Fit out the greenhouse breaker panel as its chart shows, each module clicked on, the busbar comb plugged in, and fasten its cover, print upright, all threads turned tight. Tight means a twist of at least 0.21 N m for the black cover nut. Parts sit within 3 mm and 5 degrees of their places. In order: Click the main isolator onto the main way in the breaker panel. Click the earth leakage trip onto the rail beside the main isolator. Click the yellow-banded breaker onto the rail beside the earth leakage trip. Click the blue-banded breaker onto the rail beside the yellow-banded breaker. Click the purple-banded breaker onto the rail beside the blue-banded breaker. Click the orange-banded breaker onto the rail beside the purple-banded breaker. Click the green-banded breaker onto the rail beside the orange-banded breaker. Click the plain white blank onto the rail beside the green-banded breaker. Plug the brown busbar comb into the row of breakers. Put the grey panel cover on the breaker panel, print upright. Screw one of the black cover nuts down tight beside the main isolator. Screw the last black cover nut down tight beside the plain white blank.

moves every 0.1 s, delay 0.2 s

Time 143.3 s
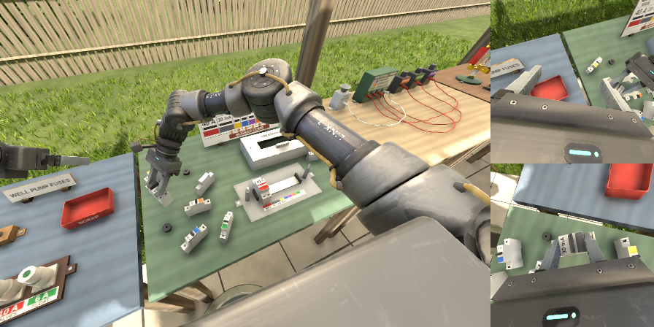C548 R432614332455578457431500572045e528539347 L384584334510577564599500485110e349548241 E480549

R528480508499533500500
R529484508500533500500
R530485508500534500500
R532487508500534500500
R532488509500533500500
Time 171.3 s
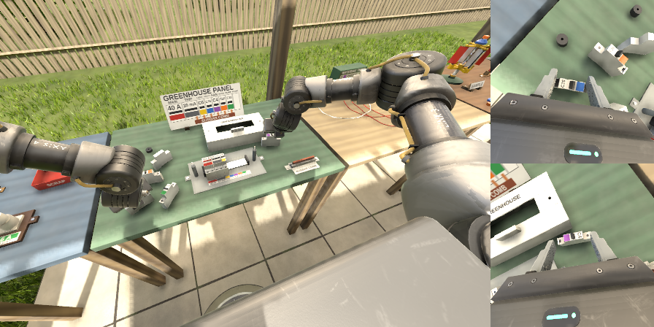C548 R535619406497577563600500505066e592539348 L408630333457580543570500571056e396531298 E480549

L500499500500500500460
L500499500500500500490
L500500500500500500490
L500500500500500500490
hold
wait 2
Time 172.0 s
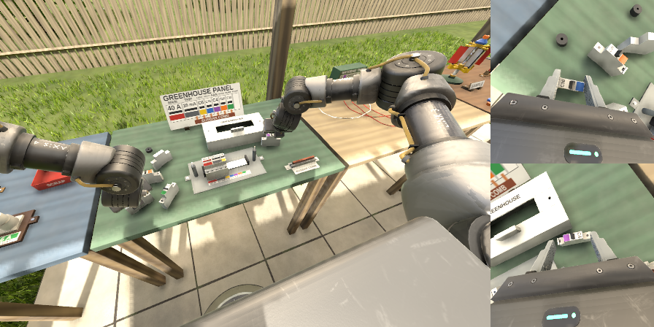C548 R535619406497577563600500505066e592539348 L408630333457580543570500571044e396531297 E480549

hold
L501484500
L504467502500502500500
L512454506500508500500
L522450512500514500500e501460487
L534453520500522500500e501464487
L544461526500529500500e499474488
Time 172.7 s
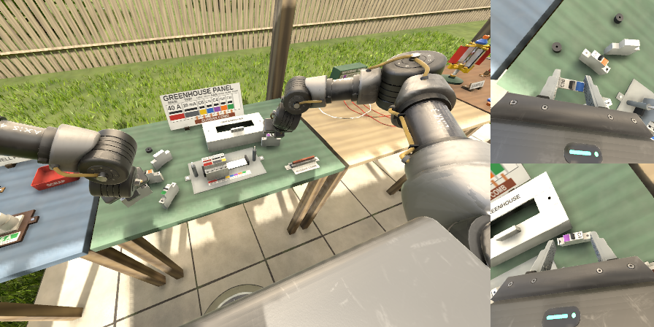C548 R535619406497577563600500505066e592539348 L413613336462580547578499563044e396517293 E480549

L550470530500533500500
L552477531500535500500
L553484530500535500500
L554489529501535499500e495510502
L554494529501536499500e498513505
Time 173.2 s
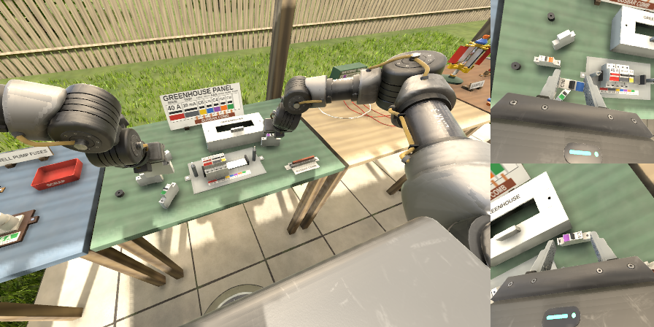C548 R535619406497577563600500505066e592539348 L439598350493580560599501510044e394511290 E480549

L554497528500536499500
L553501527500535499500
L553504526500535499500
L552507525501535500500
L551511525501535500500e534518521
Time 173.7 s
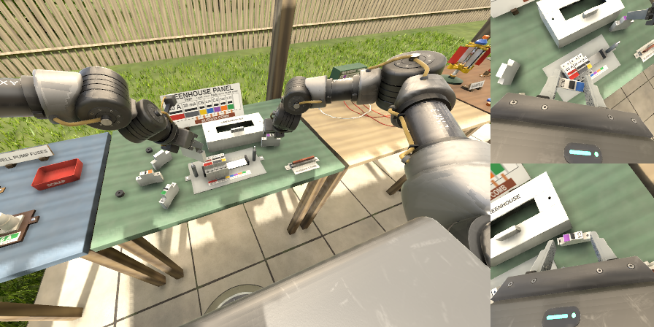C548 R535619406497577563600500505066e592539348 L467597364531580551585500448044e398519295 E480549

L549517524500535499500
L546522522500533499500
L536527517500526500500
L524531511500519500500
L509536504500511500500
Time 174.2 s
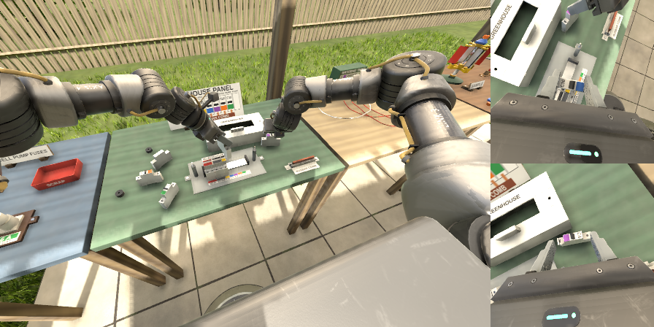C548 R535619406497577563600500505066e592539348 L491605376555580525542500409044e420530306 E480549

L498538500
L494534498
L495526498
L497515499
hold
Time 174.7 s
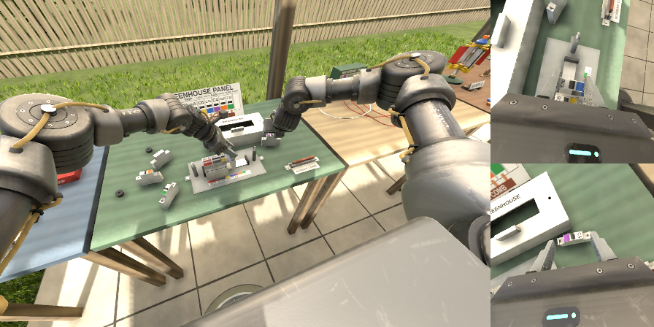C548 R535619406497577563600500505066e592539348 L493623377557580520533500405044e426543308 E480549

hold
L500499499
hold
hold
hold
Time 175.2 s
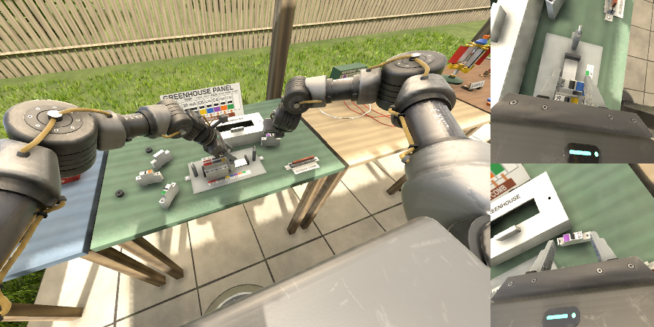C548 R535619406497577563600500505066e592539348 L492624377557580520533500406044e425544308 E480549

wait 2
L497501499
L494503499
L493506499
L494506499
L497506499500499499500
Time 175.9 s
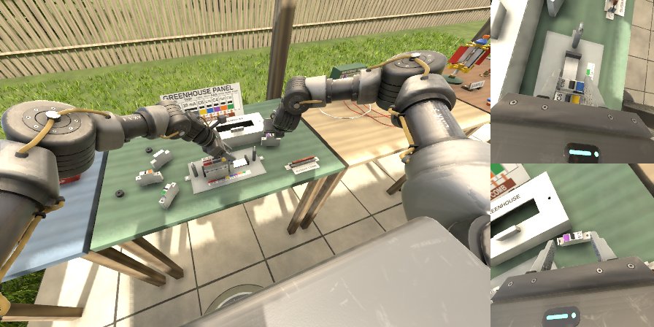C548 R535619406497577563600500505066e592539348 L490626376557580520533500406044e424545308 E480549

L499506500
L500508500
L501509500
L500513499
L500517499
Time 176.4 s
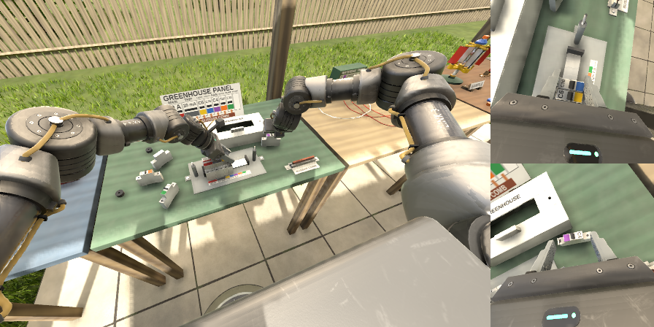C548 R535619406497577563600500505066e592539349 L490628377557579520534500406044e424547309 E480549

hold
L500517500
hold
L500517500500500501500
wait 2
L500508500500500500500
L501501500
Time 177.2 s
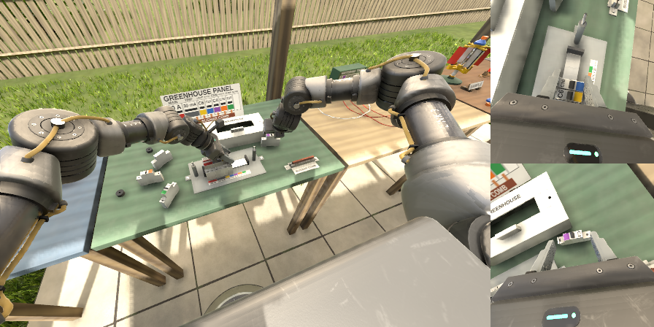C548 R535618406497577564600500505066e592539349 L489628378558579521534500406044e423548309 E480549

L501500500
L501500500501500500512
hold
hold
hold
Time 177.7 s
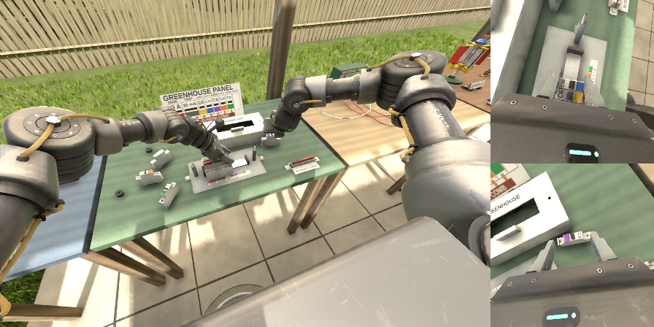C548 R535619406497577563600500505066e592539348 L490628376557579521534500406049e423547308 E480549

hold
hold
L496486498
L490474496500499500500
L480473494500493499500
L470480491500486499510
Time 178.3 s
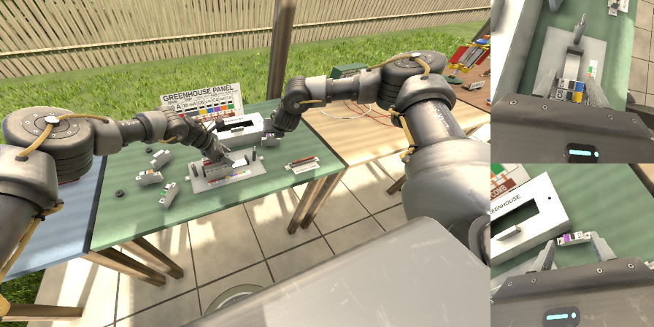C548 R535619406497577563600500505066e592539348 L489624376557579521534501406056e419543307 E480549

L457484489500478500500
L449489488500472500500
L445493486500469499500e453488476
L445496486500468499500
L445497486500468500500
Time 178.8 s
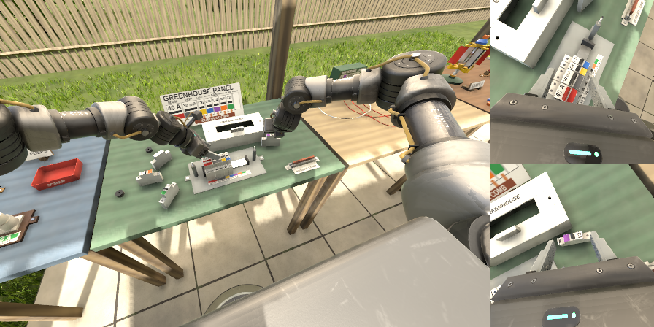C548 R535619406497577563600500505066e592539348 L468615371546578541565501424066e395535298 E480549

L445500486500468500500
L444501486500468500500
L443502486500468500500e483495486
L446503486500469500500e489494490
L450505486499471500500e493495493
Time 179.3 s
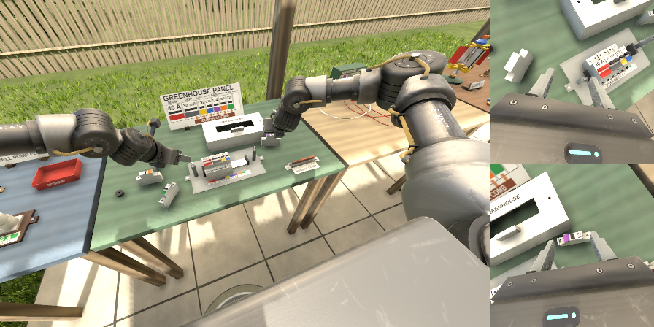C548 R535619406497577563600500505066e592539348 L438615364517578561597500474066e381532288 E480549

L455506488499474500500e496498496
L462506491500478501500e499500499
R500500500 L471508493500483501500e501501501
L479508495500487500500
L489506498
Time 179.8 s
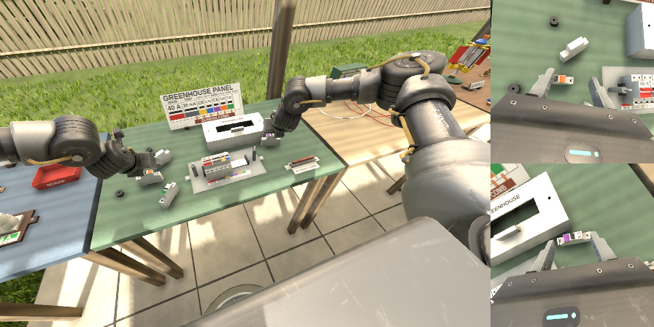C548 R535619406497577563600500505066e592539348 L415617358488578562598499520066e378531285 E480549

L496502500
hold
hold
hold
hold
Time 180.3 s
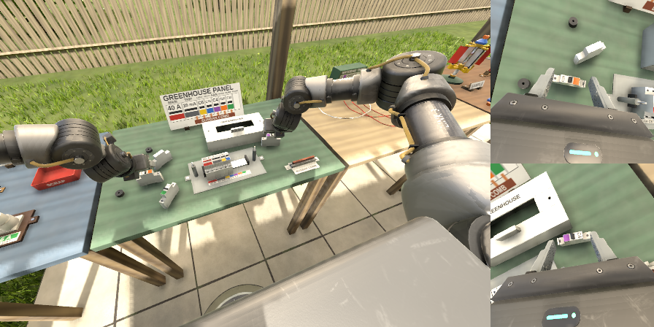C548 R535619406497577563600500505066e592539348 L410619357483578560596499528066e378532285 E480549

hold
L501500500
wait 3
R499511503500500500490
R499522506500501500500
R500527508
R500522508
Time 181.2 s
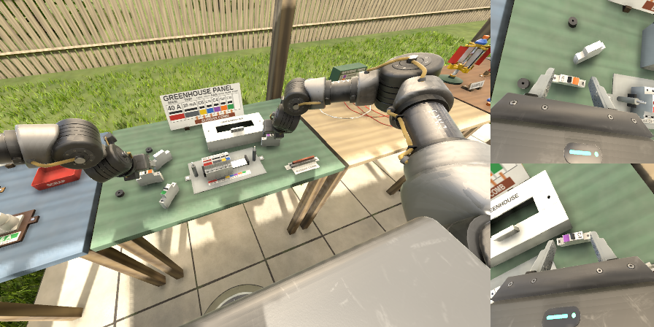C548 R535623407497578563600500505066e591542349 L411619357483578561596499528066e378532286 E480549

R499513504
hold
hold
R500500499500500500460
R501500500500500500460
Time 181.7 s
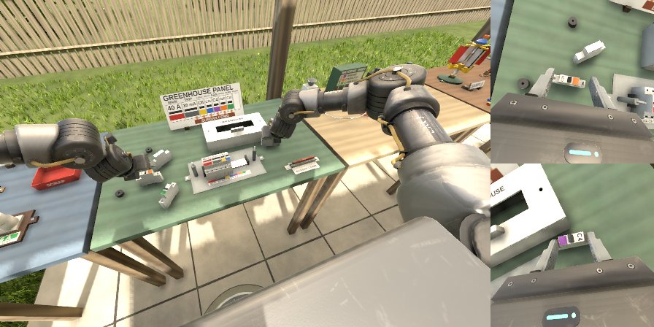C548 R534629409497577563600500505056e590546349 L411619357483578560596499528066e378532285 E480549

R500500500500500500460
R500500500500500500490
R500500500500500500490
R500500500500500500490
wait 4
R498486499500497500500e503488498
R494472496500492500500
R485464491500482500500
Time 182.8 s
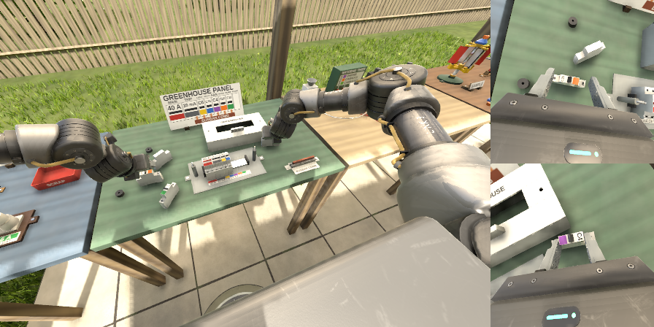C548 R534629409497578563600500505044e590544349 L411619357483578560596499528066e378532285 E480549

R478465486500473500500
R475469484500468500500
R474474483500467500500
R474479482500466500500
R473481481500466501500e509491495
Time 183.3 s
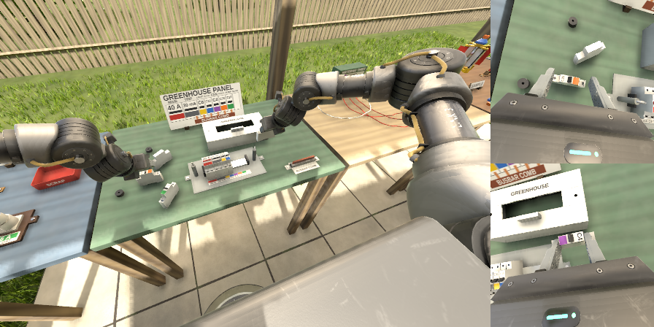C548 R525612403472578556589499545044e600536345 L411618357483578561596499528066e378532285 E480549

R473484481500466501500e505493497
R474487480500466500500e499495500
R475492479500466500500e492497503
R475495480499467500500
R475500479499466500500
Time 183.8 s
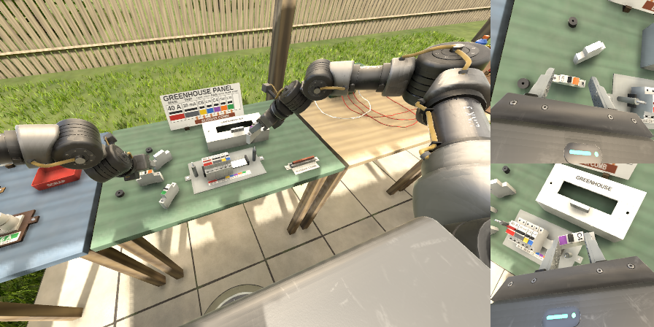C548 R511604393444578529546499589044e602533344 L411619357483578560596499528066e378532285 E480549

R476505479500466500500
R477515479500467501500
R479525480500470501500
R483533484500478500500
R488536489500486500500
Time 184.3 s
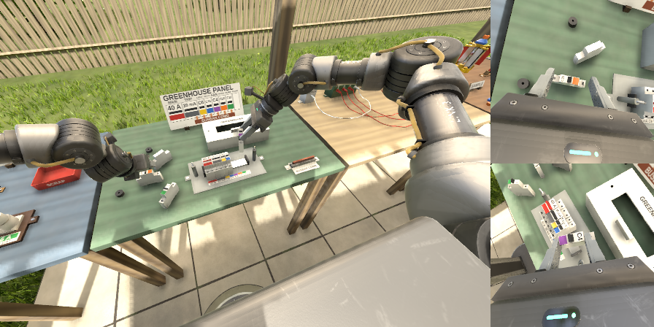C548 R498608382437577491486500599044e587535349 L411619357483578560596499528066e378532285 E480549

R493532494500492500500
R497526497
R499514499
hold
hold
